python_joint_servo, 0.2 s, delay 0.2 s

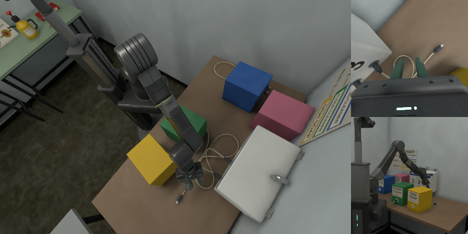R joints 47 47 82 -11 25 31, 439 -520 145, 25 -38 -89, -92 -38 -10, 29. Torso joints 488. Base. Camera 486 -545 946, -21 39 -90, 97 15 -17
arm.servo_j([0.813, 0.815, 1.429, -0.187, 0.434, 0.541])
arm.gripper.move(0.029)
torso.move(0.488)
base.move(0.000, 0.000, 0.000)

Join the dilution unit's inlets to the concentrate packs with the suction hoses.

arm.servo_j([0.845, 0.880, 1.406, -0.567, 0.557, 1.235])
